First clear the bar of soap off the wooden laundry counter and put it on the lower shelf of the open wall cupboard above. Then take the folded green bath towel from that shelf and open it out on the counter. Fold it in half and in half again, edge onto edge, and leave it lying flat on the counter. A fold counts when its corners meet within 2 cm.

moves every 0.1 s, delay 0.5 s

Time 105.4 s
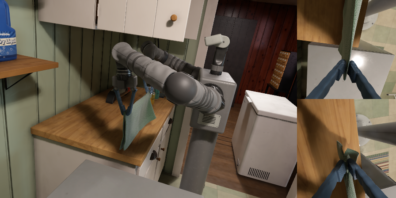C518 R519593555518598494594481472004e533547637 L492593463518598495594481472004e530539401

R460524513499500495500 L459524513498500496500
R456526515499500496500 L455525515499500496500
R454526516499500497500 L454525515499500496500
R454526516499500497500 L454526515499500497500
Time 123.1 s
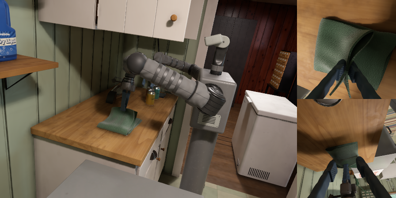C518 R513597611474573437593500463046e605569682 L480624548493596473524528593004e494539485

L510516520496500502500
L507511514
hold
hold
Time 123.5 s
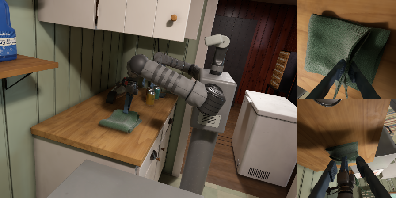C518 R513597611474573437593500463046e605569682 L484632557489592463522538590005e498544505

L501501501
hold
hold
hold
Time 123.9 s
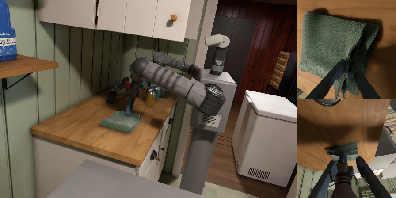C518 R513597611474573437593500463046e605569682 L487637563488591460522542588005e500547512

L502500503498499500500
L504500507496499501500
L505499510495499502500
L505499511494500502500
hold
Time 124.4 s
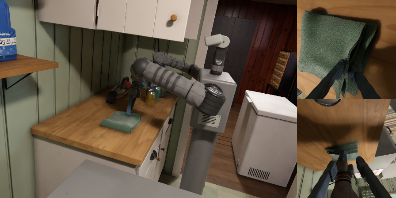C518 R513597611474573437593500463046e605569682 L487637564488591459522542588005e500547513

L502500505
L501500502
hold
hold
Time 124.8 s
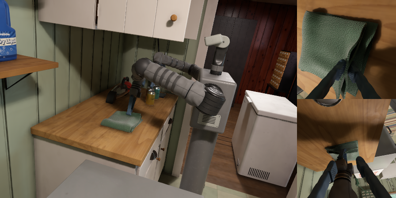C518 R513597611474573437593500463046e605569682 L488637566487589456520546586005e503548518

hold
hold
hold
hold
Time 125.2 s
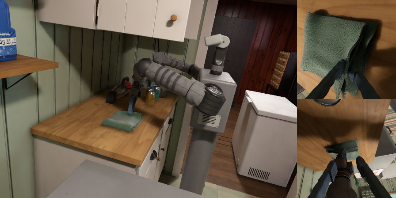C518 R513597611474573437593500463046e605569682 L489637567486588454520548585005e504548520

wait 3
R501500502 L498493493503500499500
R502500504 L495485486506500498500
R505500507 L492474476510500497500
R506500509 L490466469514500496500
R508500512 L489461464516500495500
R509500513 L488458462517500494500
R510500513 L489457461516500494500
R509500512 L490457462515500494500
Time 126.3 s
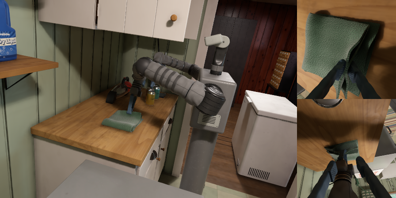C518 R513597612474573437593500463046e606569682 L488635565487589457521545587005e503547517

R507500510 L491462466513500495500
R505500508 L493470472511500496500
L495481482
L498489491504500498500
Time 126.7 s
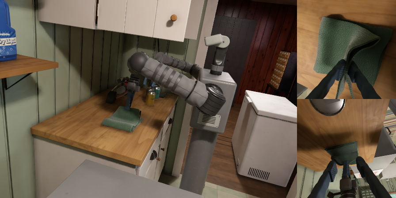C518 R515597616474573437593500463046e609569682 L485623555491596472523529593004e496539496

hold
hold
hold
hold
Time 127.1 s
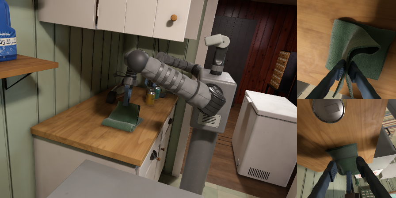C518 R517597619474573437593500462046e613568682 L483612544495599486524515596004e495534473

hold
hold
hold
hold
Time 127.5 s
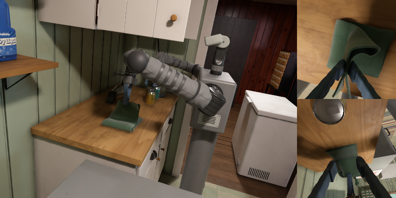C518 R517597619474573437593500463046e613568682 L482610543496599488524513596004e495534469

hold
L502505509498500501500
L505511518495500502500
L509518529492500503500
L511523535490499503500
L512526537489500504500
L512529537489500504500
L512530535490500504500
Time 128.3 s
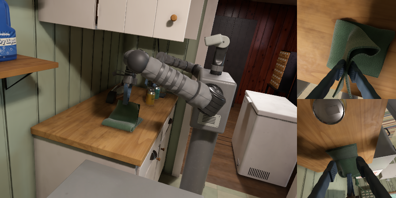C518 R517597619474573437593500463046e613568682 L482611544496599487524514596004e495534472

L511530532491500504500
L510529528492500504500
L509528526493500503500
L508528523494500503500
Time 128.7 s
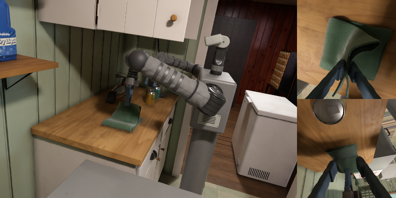C518 R517597619474573437593500463046e613568682 L485618554494597477523524594004e496536490

L507526521495500502500
L506524518
L505519515498500501500
L504513510
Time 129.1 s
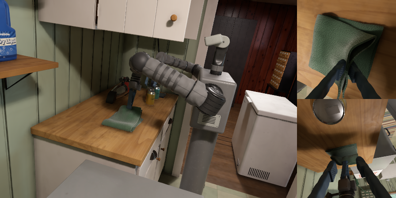C518 R517597619474573437593500463046e613568682 L488626563491594468522533592004e498540504

L502507506
hold
L500501501499500500500
hold
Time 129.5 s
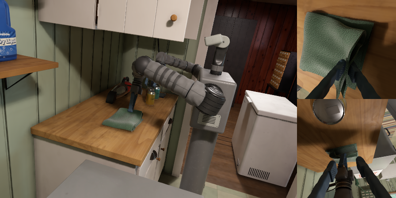C518 R517597619474573437593500463046e613568682 L490634569489592462521539590004e502546515

hold
hold
L500500500500500500519
hold
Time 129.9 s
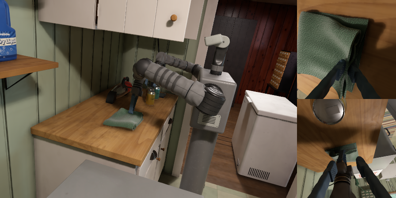C518 R517597619474573437593500463046e613568682 L491637572488592462521540589005e503548518

hold
hold
hold
hold
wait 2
